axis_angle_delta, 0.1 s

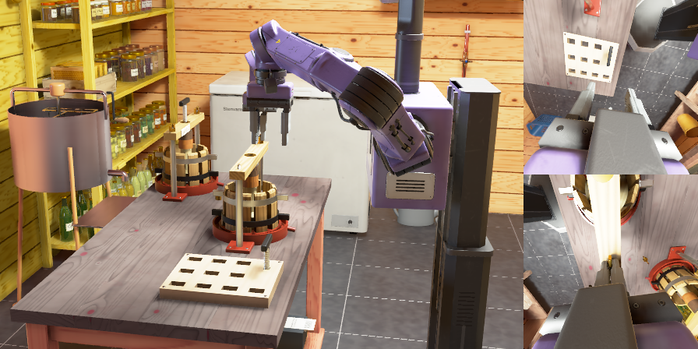R 428 -226 240, 0 0 -100, 100 2 0, 7. L 360 219 341, 0 0 -100, -100 9 0, 56. Base. Camera 229 1739 712, 9 -95 -28, -100 -10 0

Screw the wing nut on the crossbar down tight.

right position: -0.1 -0.1 0.0; rotation: 0.00 0.00 -1.00 4.0; gripper: 0.0
left position: 0.0 0.0 0.0
base: 0.0 0.0 0.0
